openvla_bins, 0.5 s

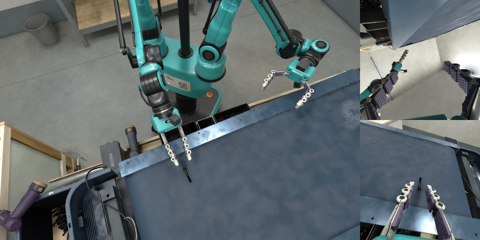R 4 122 678, 34 91 25, -92 38 -12, 32. L 351 -81 717, -66 71 -23, 73 55 -40, 116. Camera 936, -6 -44 -90

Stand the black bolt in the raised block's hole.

134 155 145 128 124 120 70 128 128 128 128 128 128 255
